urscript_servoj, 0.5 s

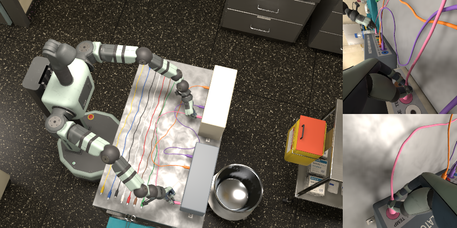R joints 95 11 -40 40 -51 -4 -92, 691 -372 48, 72 -37 -59, -2 84 -54, 0, tips 15 30 105, 14 45 106, 6 37 55, -9 35 49. L joints 99 10 7 54 -36 -11 -96, 696 131 51, 66 0 -76, -1 100 0, 0, tips 16 -31 105, 14 -48 106, 6 -37 55, -8 -35 49. Torso joints 749. Base. Camera 714 -696 2026, -7 38 -92, 97 25 2
servoj([1.6608, 0.1971, -0.6931, 0.7048, -0.8909, -0.0688, -1.6109]) # right
rq_move(255) # right
set_thumb([0.015, 0.030, 0.105]) # right
set_index([0.014, 0.045, 0.106]) # right
set_middle([0.006, 0.037, 0.055]) # right
set_ring([-0.009, 0.035, 0.049]) # right
servoj([1.7323, 0.1697, 0.1152, 0.9372, -0.6301, -0.1889, -1.6747]) # left
rq_move(255) # left
set_thumb([0.016, -0.031, 0.105]) # left
set_index([0.014, -0.048, 0.106]) # left
set_middle([0.006, -0.037, 0.055]) # left
set_ring([-0.008, -0.035, 0.049]) # left
set_torso([0.749])
set_base([0.000, 0.000, 0.0000])

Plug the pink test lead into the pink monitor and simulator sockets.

servoj([1.5269, 0.3083, -0.5351, 0.3419, -0.8540, -0.2737, -1.5404]) # right
set_thumb([0.013, 0.041, 0.101]) # right
set_index([0.015, 0.035, 0.102]) # right
set_ring([-0.009, 0.036, 0.048]) # right
servoj([1.6864, 0.1664, 0.1316, 0.8549, -0.6227, -0.2175, -1.6599]) # left
rq_move(236) # left
set_thumb([0.016, -0.025, 0.105]) # left
set_index([0.014, -0.054, 0.105]) # left
set_middle([0.006, -0.036, 0.057]) # left
set_ring([-0.008, -0.034, 0.051]) # left
set_base([-0.001, 0.000, -0.0017])
